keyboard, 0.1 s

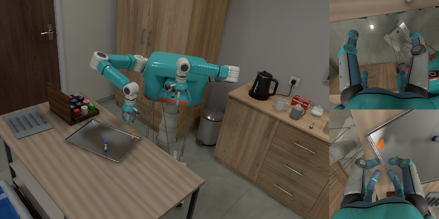R -105 939 1394, 0 100 1, -100 0 7, 29, tips 0 -21 123, 21 0 123, 0 21 123, -21 0 123. L 166 763 1391, 0 100 0, -99 0 10, 126, tips 0 73 123, 73 0 123, 0 -73 123, -73 0 123. Base. Camera 1071, 6 51 86, 99 -12 0

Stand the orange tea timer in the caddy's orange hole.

R> d8 f6 s5
